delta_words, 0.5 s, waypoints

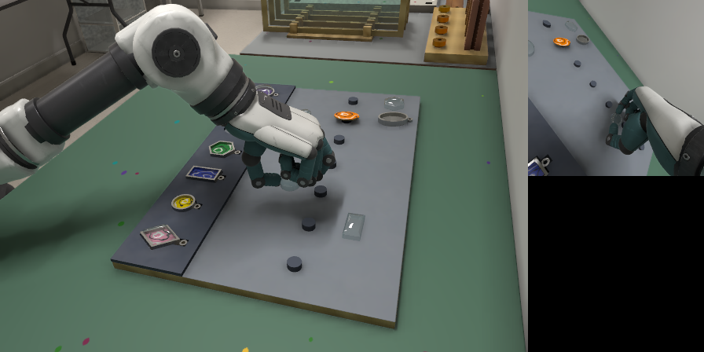R 7 341 444, 1 100 -1, 100 -1 5, 11, tips 18 28 107, 18 64 108, 7 44 67, -10 42 60, -21 40 54. Base. Camera 380, -5 59 81, 100 8 0

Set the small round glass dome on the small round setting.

R left 116 down 1 away 5 ccw 7 tipleft 1 close 11t500503498i501495498m500500497r500501498l500500498 B500500500
